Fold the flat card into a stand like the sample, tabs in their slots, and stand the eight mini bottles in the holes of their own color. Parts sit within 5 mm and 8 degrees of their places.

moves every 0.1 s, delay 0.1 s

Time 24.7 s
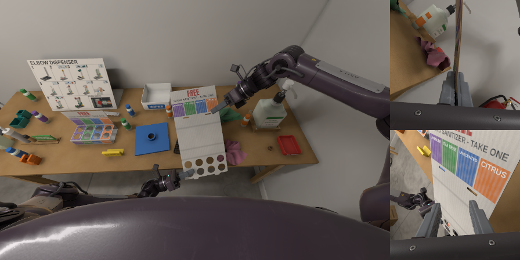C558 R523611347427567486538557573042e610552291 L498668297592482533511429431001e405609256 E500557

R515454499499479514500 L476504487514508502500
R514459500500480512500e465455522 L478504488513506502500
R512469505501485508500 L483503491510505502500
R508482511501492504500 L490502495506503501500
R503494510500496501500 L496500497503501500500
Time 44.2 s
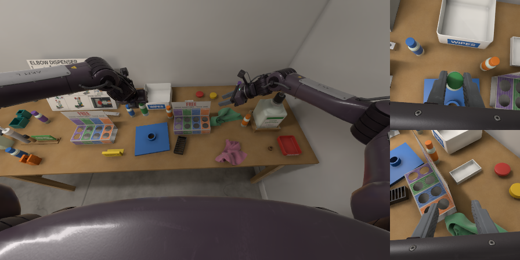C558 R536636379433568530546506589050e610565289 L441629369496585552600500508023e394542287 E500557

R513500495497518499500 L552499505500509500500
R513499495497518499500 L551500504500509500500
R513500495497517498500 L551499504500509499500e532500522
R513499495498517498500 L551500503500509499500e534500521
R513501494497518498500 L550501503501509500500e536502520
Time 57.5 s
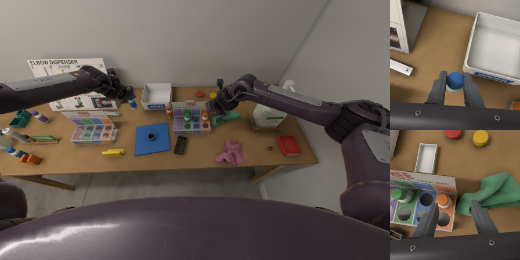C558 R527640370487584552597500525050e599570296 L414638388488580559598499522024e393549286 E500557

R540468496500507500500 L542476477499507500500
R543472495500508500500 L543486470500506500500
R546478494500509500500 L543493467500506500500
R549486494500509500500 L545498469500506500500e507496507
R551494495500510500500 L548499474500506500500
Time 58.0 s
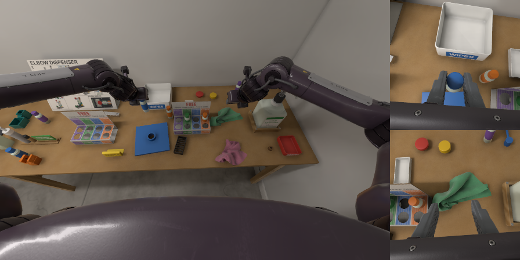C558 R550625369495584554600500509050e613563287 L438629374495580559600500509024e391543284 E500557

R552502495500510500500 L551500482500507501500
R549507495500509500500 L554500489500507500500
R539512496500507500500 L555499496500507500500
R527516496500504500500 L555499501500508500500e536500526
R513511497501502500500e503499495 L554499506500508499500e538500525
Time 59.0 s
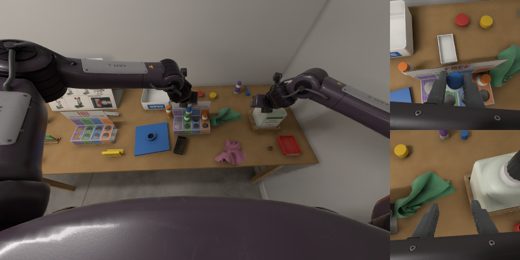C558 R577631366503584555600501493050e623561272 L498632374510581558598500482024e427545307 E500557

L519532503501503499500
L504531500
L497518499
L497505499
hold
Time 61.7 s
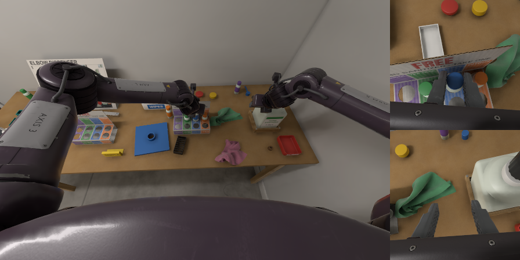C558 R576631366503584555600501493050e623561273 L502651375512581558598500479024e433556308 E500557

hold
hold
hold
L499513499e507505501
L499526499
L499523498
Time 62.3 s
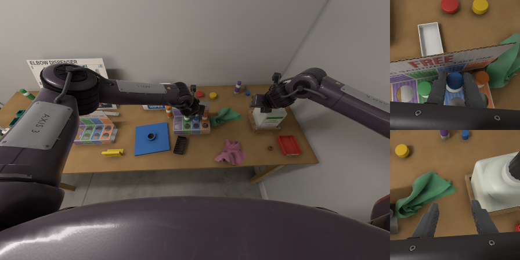C558 R576631367503584555600501493050e623561273 L503655375513581558598500479024e435558308 E500557

L499512499500500500510
hold
hold
hold
hold
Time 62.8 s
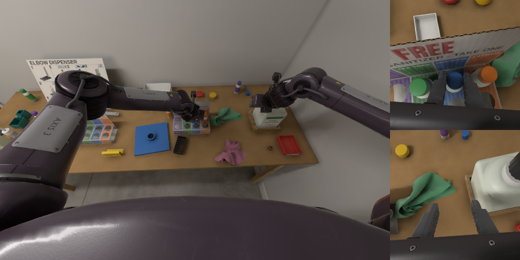C558 R576631366503584555600501493050e623561273 L503660375513581558598500479024e436560308 E500557

hold
L499498498
L498488494
L495477489500500500516
L489467487500499500500
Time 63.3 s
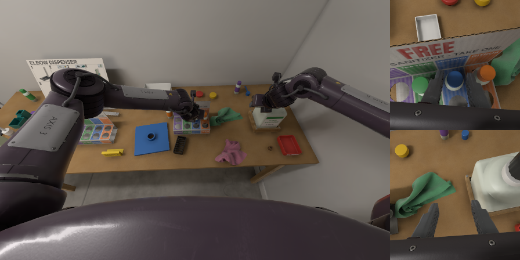C558 R576631366503584555600501493050e623561272 L502655373512581558598500479048e433557308 E500557

L481462487500498500500
L473462491499497500500
L467466494498496500500
L462470496498496500500
L458474495499496501500e471481487
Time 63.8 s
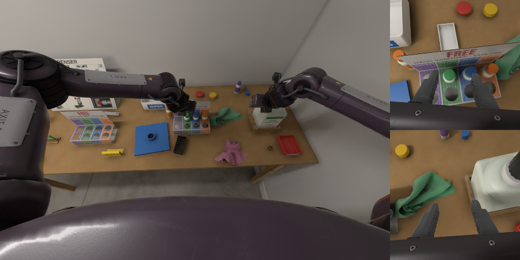C558 R576631367503584555600501493050e623561273 L487636369509582557599500485050e417546303 E500557

L455480495499495501500
L453487494498495500500
L451494494498495500500
L453498495498495500500
L460500495498495500500
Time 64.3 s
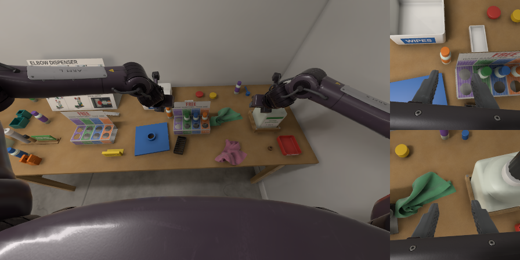C558 R576631367503584555600501493050e623561273 L464630366504583556600500493050e403542295 E500557

L469500496
L484500497500498501500
L495499499
R500499499 L500499499500500500500
hold
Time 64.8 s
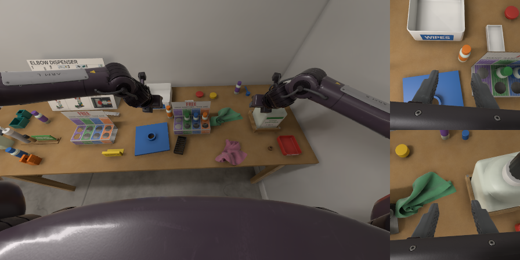C558 R576631367503584555600501493050e624561273 L454630365501584555600500497050e395542288 E500557

hold
hold
hold
hold
L501500499
Le505496504
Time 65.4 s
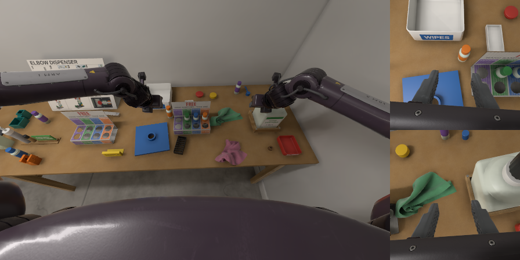C558 R576631367503584555600501493050e624561273 L454630365502584554600500497050e395542288 E500557

hold
hold
hold
L499499499 B500501500
B501506500
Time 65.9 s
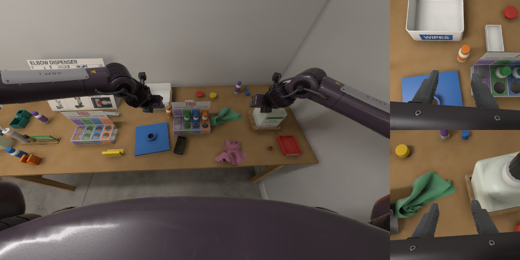C558 R576631367503584555600501493050e623561273 L454630365502584554600500497050e396541289 E500557

B502513500
B503520500
B505526501
B506533502
B507538501
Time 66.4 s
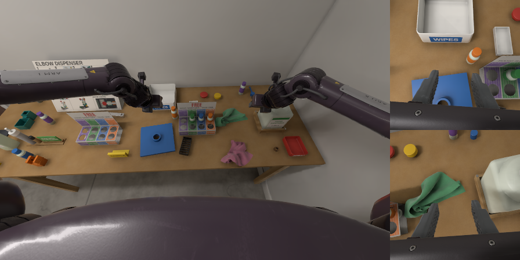C558 R575631367503584555600501493050e624561273 L453630365501584555600500497050e396541288 E500557

B507543501
B508548501
B509553501
B510556501
B510560502
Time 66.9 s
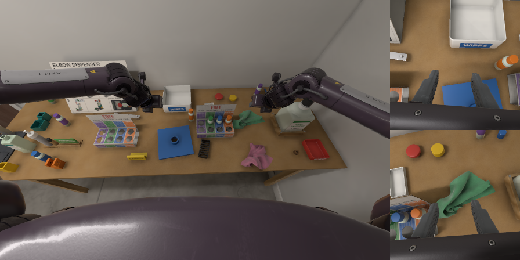C558 R576631367503584555600501493050e623561273 L454630365501584554600500497050e395541289 E500557

B511563502
B511565502
B511566502
B512567502
B512567502
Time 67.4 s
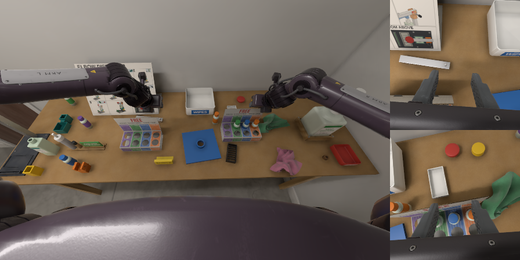C558 R576631367503584555600501493050e627561272 L454630365502584554600500497050e399541288 E500557

B511567502
B511566502
B511563502
B511561501
B510558501
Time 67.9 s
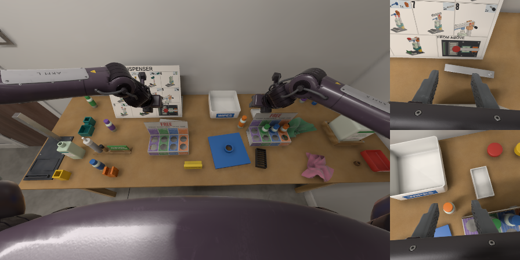C558 R576631367504584555600501493050e628561272 L454630365502584554600500497050e400541288 E500557

B509554501
B508550502
R501499498500500500500 B508545501
B507540501
B506535501
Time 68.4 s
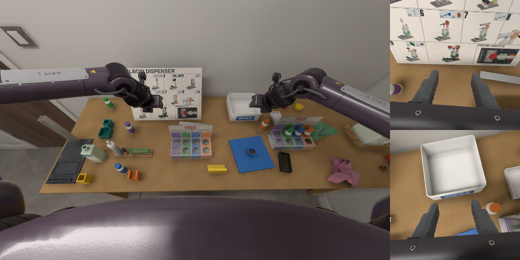C558 R576631366504584554600500492050e624561273 L454630365502584554600500497050e396541288 E500557

B505529501
B504522500
B503515500
B502509500
hold
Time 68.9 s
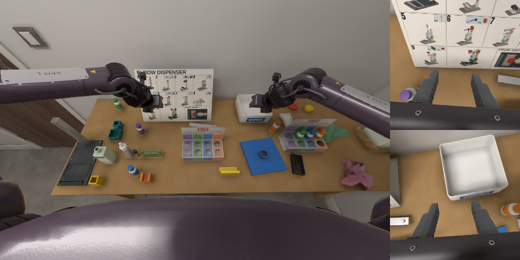C558 R577631366504584554600500492050e625561273 L454631365502584554600500497050e397541288 E500557

hold
hold
hold
hold
hold
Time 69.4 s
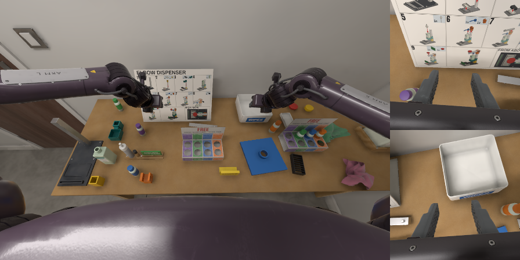C558 R576631367504584554600501493050e623561273 L454630365501584554600500497050e395541289 E500557

hold
hold
hold
R506499498497508502500 L489491503501498500500
R512499496495517504500 L477483508501496500500
R516499495493526505500 L463485514502493500500
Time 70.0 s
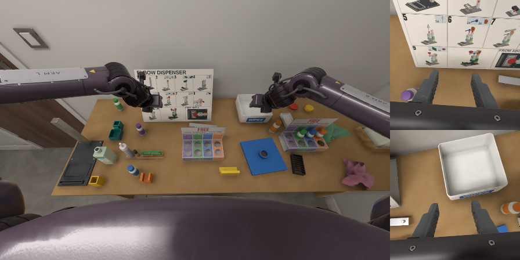C558 R578631366506585551599502484050e622561275 L450628366500583555600500499050e393540286 E500557

R521500495492532505500 L454490518503491500500
R523501495492534504500e486496522 L449495519503491501500
R524502494493535503500e485488523 L449497520503491501500
R526504493495537501500e483484524 L450500519503491500500e495502495
R528508493497537499500e481486523 L450502518503491500500
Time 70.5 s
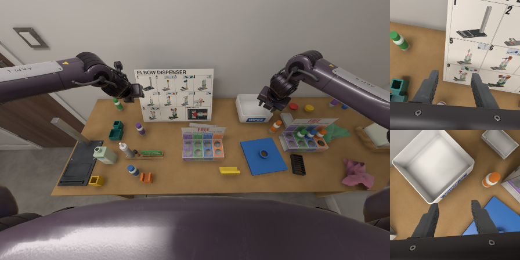C558 R591632364524592530571504429050e615557285 L425624376490581558599501516050e388541280 E500557

R532516493498536497500e480489522 L451505519503491501500
R534523492499535495500e478493522 L452512518502491501500
R531525494501529495500e478497520 L455518517502492500500
R525522496501521496500e481500516 L457524516502494500500
R514512496501512497500e486502511 L461529514502495501500
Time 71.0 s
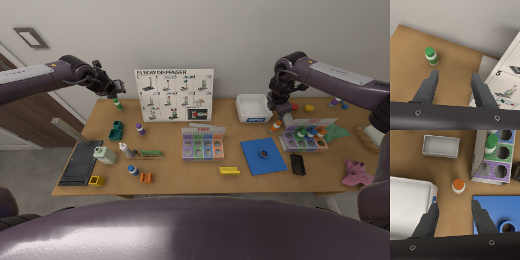C558 R606642361541591508520500402050e607553293 L401630386481579559595500530050e388544280 E500557

R504502497 L465532512502495501500
L472529510502496500500
L479523507502498500500
L489512504501499500500
hold
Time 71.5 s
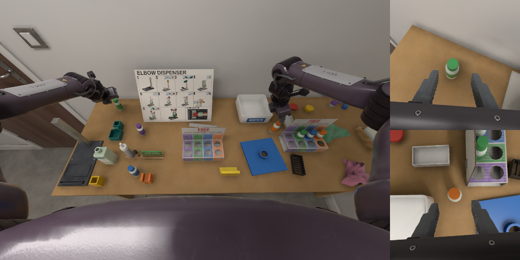C558 R610645361544590504510500400050e605554295 L382647393476577559593500538050e393554286 E500557

R501500498
hold
hold
R500499499
R501499499
R502500499 L501499498
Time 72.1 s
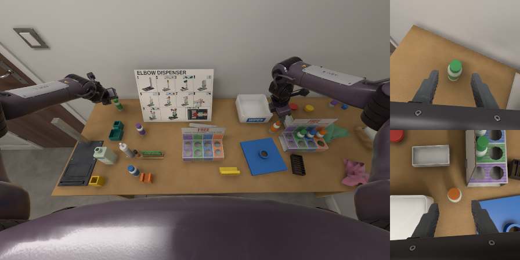C558 R610645361544590504510500400050e605554295 L382647393476577559593500538050e393554286 E500557

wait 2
R500499499
hold
R502504499 L500503502
R506513499 L498511507
R510521500 L496517512
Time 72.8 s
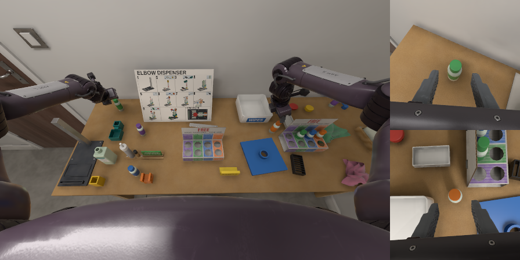C558 R611646361544590504510500400050e605554295 L382648394476577559593500538050e394555287 E500557

R512525501 L496520515
R512525500 L495520514
R511522500 L495519513
R507515499 L497512508
R503507498 L499504502
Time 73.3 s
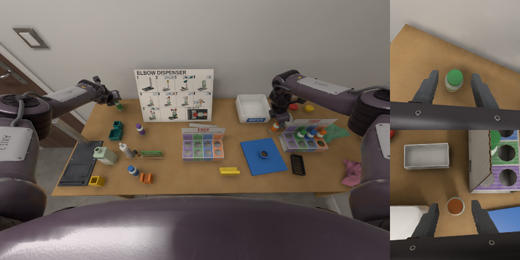C558 R617660362544590504510500400050e602562295 L379660402476577559593500538050e408569295 E500557

hold
L500498496
R500498498500500500470 L501498497500500500470
R500499499
hold
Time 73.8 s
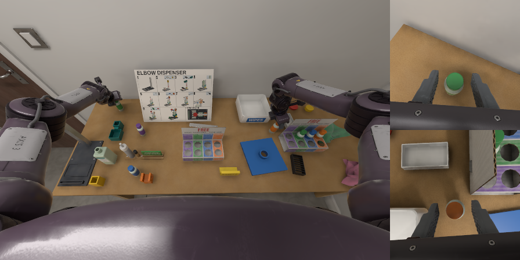C558 R617661362544590504510500400050e602562296 L379661403476577559593500538050e409570296 E500557

hold
hold
hold
hold
R500499498500500500495
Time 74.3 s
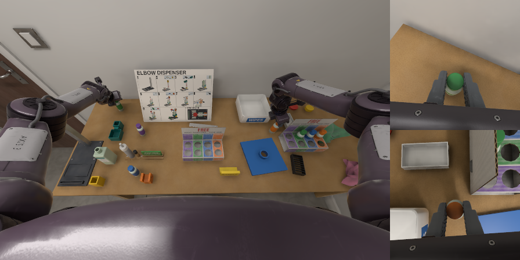C558 R617661362544590504510500400024e602562296 L379661403476577559593500538024e409570296 E500557

L500498497501500501495
hold
L501498497500500500500
hold
hold
hold
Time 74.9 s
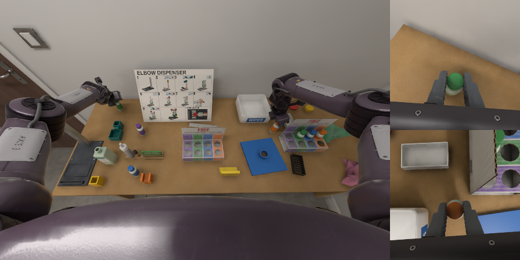C558 R617661362544590504510500400024e602562296 L379661403476577560593500538023e409569296 E500557

hold
hold
L500498497
L500497496
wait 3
R500486499500499500500 L502486497
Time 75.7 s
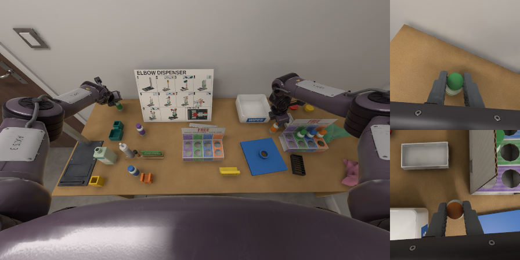C558 R617661362544590504510500400024e602562296 L379660402476577560593500538023e408569295 E500557

R500473499500498500500 L504472495
R498466499501492500500 L510461489500502500500
R497466499500486500500 L518458483500504500500
R497468500500484500500 L522457480500505500500
R497471501500483500500 L525459479500505500500
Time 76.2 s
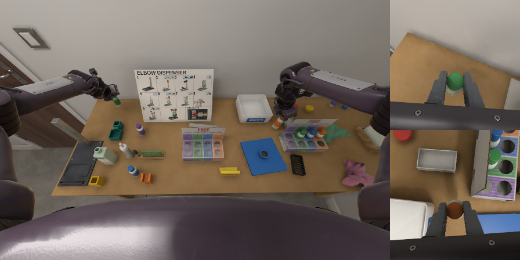C558 R616646362543590511525500403024e609555291 L384644398478576561594500534023e397556290 E500557

R497472502500483500500e510483490 L527462479500505500500
R497473502500483500500 L529466477500505499500
R497474502500483500500 L532473474499506499500
R496476501500483500500 L536479471500506500500
R496480501500483500500 L539487469500506500500
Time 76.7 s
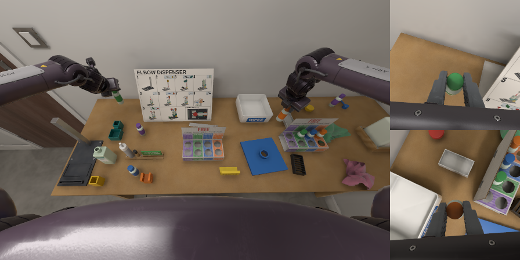C558 R614631364537590524555500416024e617546283 L401625385484577562597500524023e386544277 E500557

R496484501500483500500 L540493468500507500500e495494492
R496487501500483500500 L540496469500507500500
R495490501500483500500 L538498469499506500500
R495494501500483500500 L532499473499505500500
R495496501501483501500 L525499480500504499500
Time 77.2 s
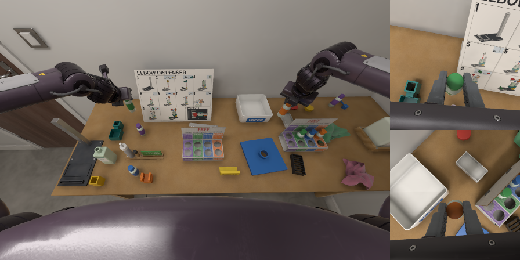C558 R611624365526590536581500441024e623543275 L423622368492577564599500512023e381542270 E500557

R495497501501483501500 L514500488
R494498501500483500500 L504499495500501500500
R494498501500483499500
R495498500500484500500
R496498500500487500500
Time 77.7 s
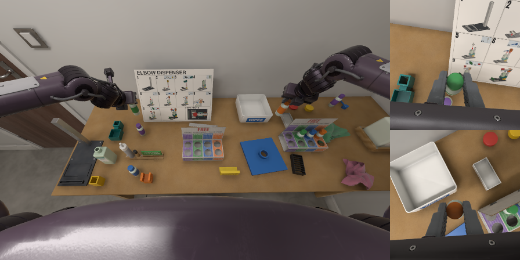C558 R609624366513590542595500470024e626544269 L427622365494577564600500510023e381543270 E500557

R496498499500490500500
hold
R499499499
R499499499500499500500
hold
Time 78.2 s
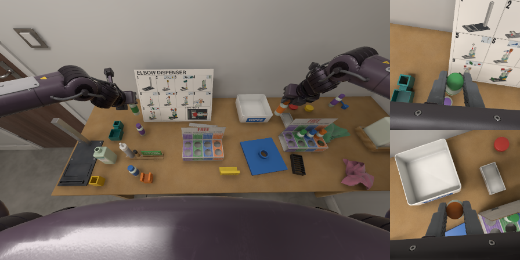C558 R608623367509590543598500479024e627545268 L427622365494577564600500510023e381543270 E500557

hold
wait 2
L499500500
R500499498
L499500500
hold
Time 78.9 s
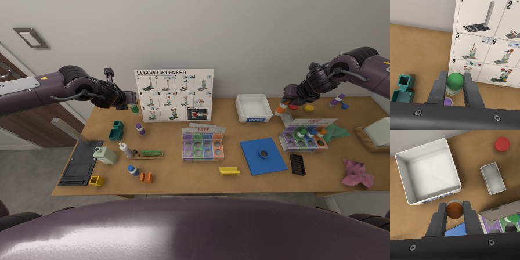C558 R608624366509590543598500480024e627545268 L427623366494577564600500510023e381543270 E500557

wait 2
B500496500
B500490500
B500482500
B500474500
B500467500
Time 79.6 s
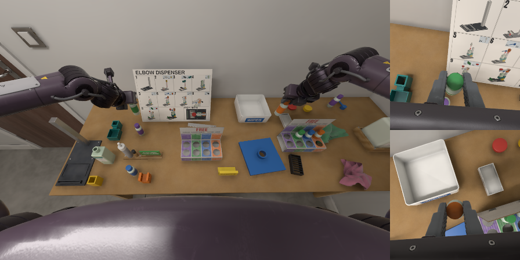C558 R608623366509590543598499480024e628545268 L427623366494577564600500510023e383543270 E500557

B500462500
B500457501
B500451501
B500447501
B500443500
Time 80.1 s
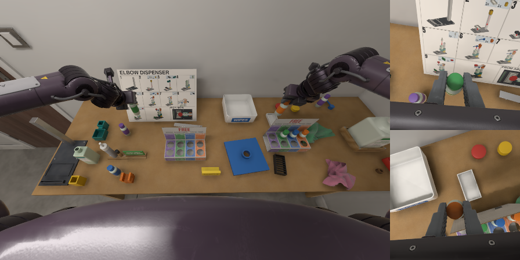C558 R608623366509590543598500480024e627545268 L427623366494577564600500510023e382543270 E500557

B500441500
B500439500
B500437501
B500437501
B500438500
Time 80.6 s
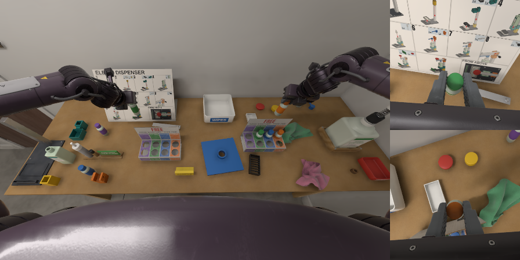C558 R608624366509590543598500480024e627545268 L427623366494577564600500510023e381543270 E500557

B500440500
B500442500
B500445501
B500449501
B500454500
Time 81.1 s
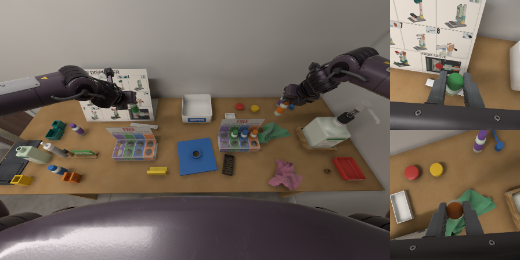C558 R608624366509590543598500480024e626545268 L427623366494577564600500510023e380543270 E500557

B500459500
B500465500
B500472500
B500479500
B500485501
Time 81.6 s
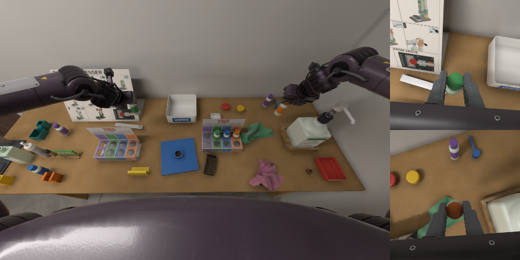C558 R607624366509590543598500480024e627545268 L426623366494577564600500510023e381543270 E500557

B500492501
hold
hold
hold
hold
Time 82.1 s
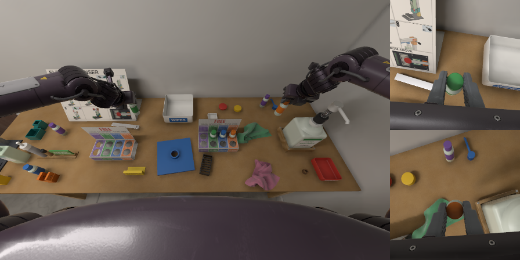C558 R608623366509590543598500480024e627545268 L426623366494577564600500510023e381543270 E500557

hold
L513499495500502500500
L527499491500505500500
L538500487500507500500
L545500485500508500500
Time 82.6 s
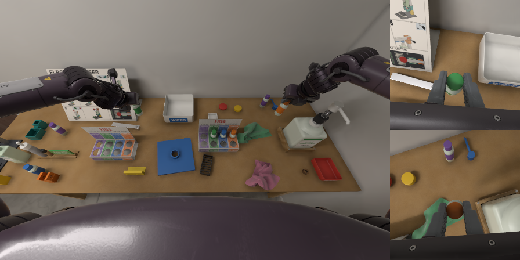C558 R608624366509590543598500480024e627545268 L435623364497577564600500505023e383542273 E500557

L548500484500508500500e516495522
L549500483500509500500e519495525
L549500484500509500500e520495523
L549500483500509499500
L549499484500509500500
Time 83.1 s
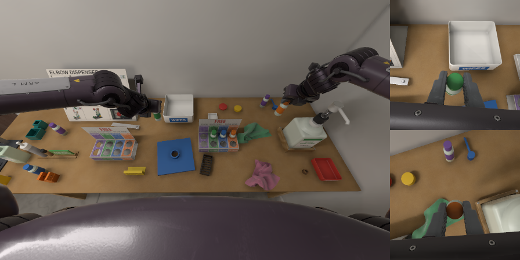C558 R608624366509590543598500480024e627545268 L459623356506577564599500490023e390540283 E500557

L548500483500509500500
R499498499 L548500483500509500500
L548500483500509500500e532499523
L548500484500509499500e534499522
L548500484500508499500e535502520
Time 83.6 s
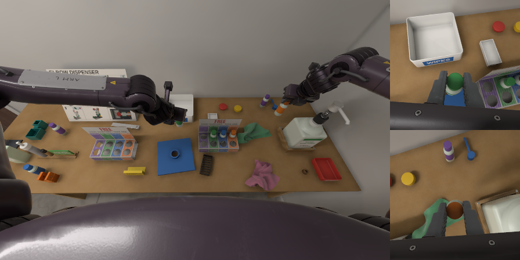C558 R608624366509590543598500480024e627545267 L489624347518577561596500471023e409540298 E500557

L548501483500508500500e538504519
L547504483501509500500e539504517
L546510484501509499500
L543517485500507499500
L537526486500506500500
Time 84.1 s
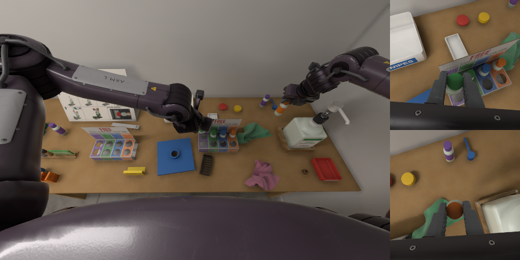C558 R608624366509590543598500480024e626545268 L513627340527577558591500458023e425542306 E500557

L530533488500505500500
L518534493500503500500
L507529496
L500516498
hold
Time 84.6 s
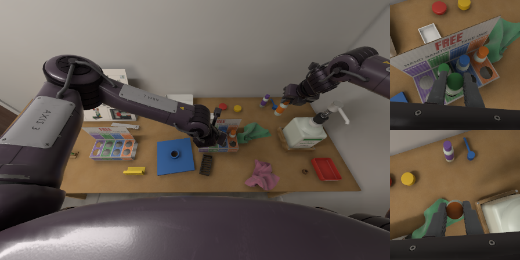C558 R607624366509590543598500480024e626545268 L527643336531577556587501451023e438553309 E500557

L498499499
hold
hold
hold
hold
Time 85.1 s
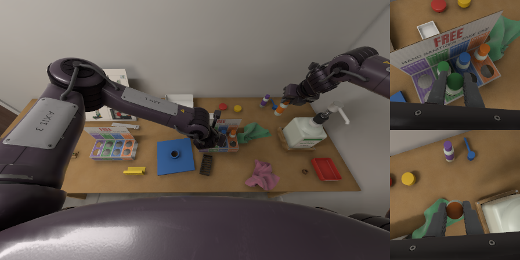C558 R607624366509590543598500480024e626545268 L527645336531577556587500451023e439554309 E500557

hold
L498499499
L497499499
hold
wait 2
L500503500
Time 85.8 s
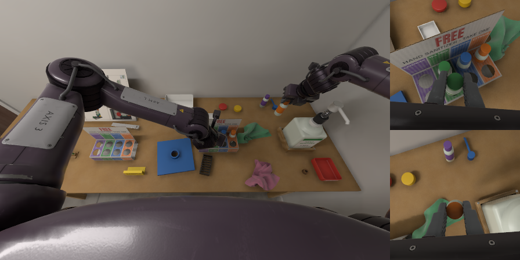C558 R607624366509590543598500480024e626545268 L527645336531577556587500451023e438554309 E500557

L500508500
L500512500
L499513499
L499508498
L499502499
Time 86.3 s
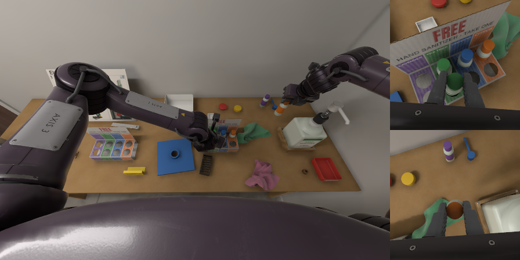C558 R607624366509590543598500480024e626545268 L527650336531577556587500451023e440557309 E500557

hold
hold
L499514499e506504501
L499527499
L500523498
